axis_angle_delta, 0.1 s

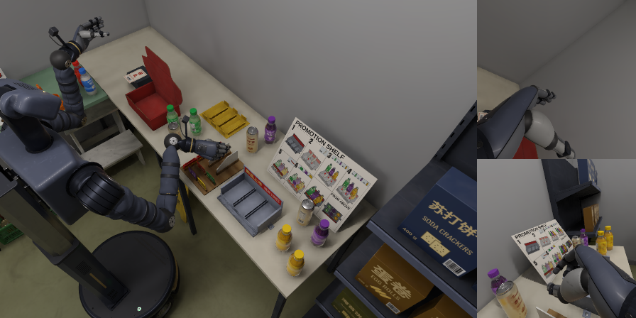R 584 -268 198, 80 -22 -56, -6 -96 28, 9, tips 15 29 125, 15 64 125, 6 44 74, -10 40 66, -22 39 60. L 547 331 543, 92 -40 5, -40 -92 -1, 96, tips 15 12 123, 21 -106 124, 4 -106 125, -13 -107 122, -28 -104 102. Base. Camera -70 -867 1272, 47 38 -80, 62 -78 -1

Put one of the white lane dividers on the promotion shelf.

right position: -0.4 1.2 -1.4; rotation: 0.91 -0.18 -0.38 9.1; gripper: 1.0; thumb: 0.0 0.0 0.0; index: 0.0 0.1 0.0; middle: 0.0 0.0 0.0; ring: 0.0 0.1 -0.1; little: 0.0 0.0 0.0
left position: 0.0 0.0 0.0
base: 0.0 0.0 0.0
